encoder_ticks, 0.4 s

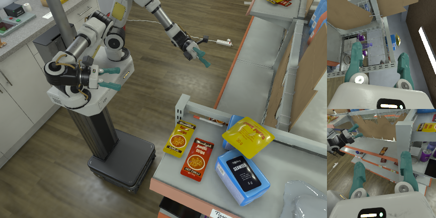R joints -77 58 -143 146 -80 -115 -103, 336 -183 436, 79 53 -29, 56 -83 0, 72. L joints 29 17 18 124 -53 -59 -91, 554 146 347, 84 -54 0, -26 -40 88, 72. Torso joints 801. Camera 743 -625 961, -30 56 -77, 90 43 -4
1175,2703,418,3709,1134,739,881,72,2375,2243,2252,3456,1441,1371,1012,72,801

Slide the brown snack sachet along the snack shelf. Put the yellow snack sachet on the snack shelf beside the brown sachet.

1175,2703,416,3708,1134,738,882,72,2525,2449,2480,3490,1718,1387,1507,72,800
